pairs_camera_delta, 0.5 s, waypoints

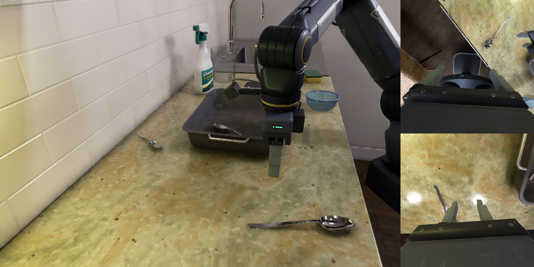R 148 58 581, 5 89 46, 25 -46 85, 46. L 321 -29 342, 5 89 46, -47 -39 80, 110. Camera 1316, -5 -89 -46

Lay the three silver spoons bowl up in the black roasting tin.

R: position x=+13 y=+74 z=-65 rotation rx=-0.9 ry=-9.2 rz=-4.8 | L: position x=+0 y=+0 z=+0 rotation rx=+0.0 ry=+0.0 rz=+0.0
